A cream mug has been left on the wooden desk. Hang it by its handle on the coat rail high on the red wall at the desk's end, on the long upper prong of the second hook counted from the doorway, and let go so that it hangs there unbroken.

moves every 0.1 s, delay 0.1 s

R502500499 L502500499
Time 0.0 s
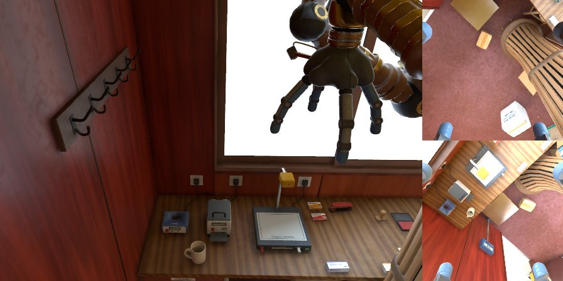C532 R618564559500600500498500400196t500390679i609500679m500609679r391500679e572543481 L563583397500600500502500600195t500610679i610500679m500390679r390500679e587546301

R501501499 L502501499
R501504500e498508499 L502504500e498507501
R502510500e499514499 L502509500e498512502
R502515499e499519499 L502515499e498517501
R502519499e498522499 L502519499e498521501
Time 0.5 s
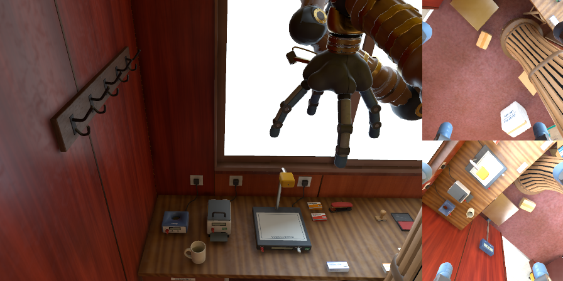C532 R618567559500600500498500400196t500390679i609500679m500609679r391500679e572545481 L563586397500600500502500600195t500610679i610500679m500390679r390500679e586548301

R502523499e497525498 L502523500e497524500
R502525499e497526498 L501525500e497524500
R502522500e498524499 L501522499e498523500
R502519500e499523499 L502519499e498522501
R502519499e498523499 L503519500e498522501
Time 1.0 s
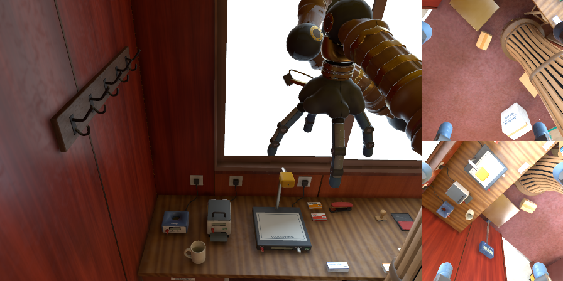C532 R618580559500600500498500400196t500390679i609500679m500609679r391500679e572557481 L563599397500600500502500600195t500610679i610500679m500390679r390500679e586560301

R502520499e498523498 L503520500e498522501
R502520500e498523499 L502520499e498522501
R502519500e498523499 L501519499e498522501
R502518499e499522499 L501518500e498521501
R502519499e498523499 L502519500e498521501
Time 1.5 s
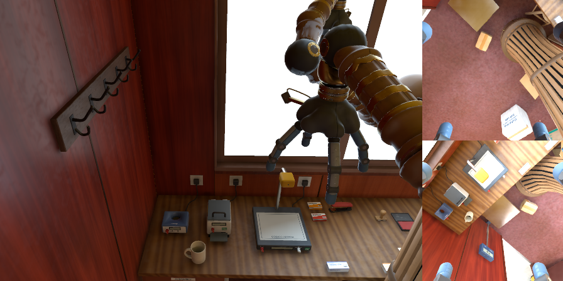C532 R618591559500600500498500400196t500390679i609500679m500609679r391500679e572568481 L563610397500600500502500600195t500610679i610500679m500390679r390500679e586571301

R502518500e498522499 L502519499e498521501
R502519500e498522499 L502519499e498521501
R502518499e499522499 L502518499e498521501
R502518499e499522499 L502518500e499521501
R502520499e498523499 L502519500e498522501
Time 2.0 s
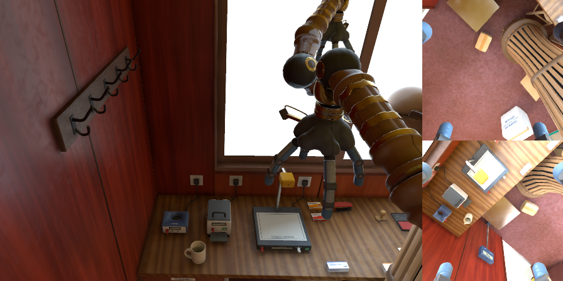C532 R618602559500600500498500400196t500390679i609500679m500609679r391500679e572579481 L563621397500600500502500600195t500610679i610500679m500390679r390500679e586582301

R502520500e498523499 L502519499e498521501
R501518500e499522499 L501519499e498521501
R502519499e498523499 L501520500e498522501
R502520499e498523499 L502519500e498522501
R502518500e499522499 L502517499e499521501
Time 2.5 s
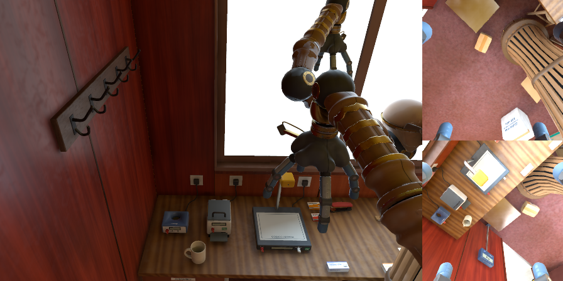C532 R618613559500600500498500400196t500390679i609500679m500609679r391500679e572590481 L563632397500600500502500600195t500610679i610500679m500390679r390500679e586593301

R502513500e500520500 L502514499e499519502
R502509499e500515500 L502509500e499514502
L502503500
hold
hold
